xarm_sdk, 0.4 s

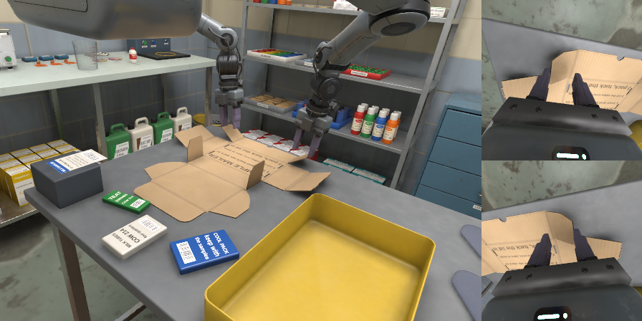R 544 -137 57, 0 14 -99, 1 -99 -14, 44. L 540 159 59, 0 -14 -99, 1 -99 14, 44. Base. Camera -306 -511 451, 73 52 -45, 61 -79 7
right.set_servo_cartesian([543.9, -136.7, 57.5, -171.8, 0.2, 0.4])
right.set_gripper_position(401)
left.set_servo_cartesian([539.9, 159.2, 58.7, 172.1, 0.1, 0.4])
left.set_gripper_position(401)
base.move(0.0, 0.0, 0.0)

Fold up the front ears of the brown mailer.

right.set_servo_cartesian([542.8, -158.2, 36.5, -157.4, 0.2, 1.0])
right.set_gripper_position(400)
left.set_servo_cartesian([538.5, 181.6, 36.8, 158.0, 0.0, 0.4])
left.set_gripper_position(396)
base.move(-0.1, 0.1, 0.0)
